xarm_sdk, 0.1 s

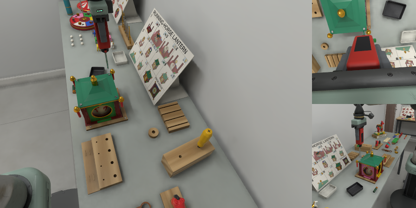R 406 -405 330, 0 0 -100, 100 0 0, 42. Base. Camera -187 -355 684, 55 -27 -79, -35 -93 8
arm.set_servo_cartesian([405.7, -404.5, 330.3, 180.0, 0.1, 90.0])
arm.set_gripper_position(323)
base.move(0.0, 0.0, 0.0)

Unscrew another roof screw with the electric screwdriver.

arm.set_servo_cartesian([405.6, -403.5, 331.4, 180.0, 0.1, 90.1])
arm.set_gripper_position(246)
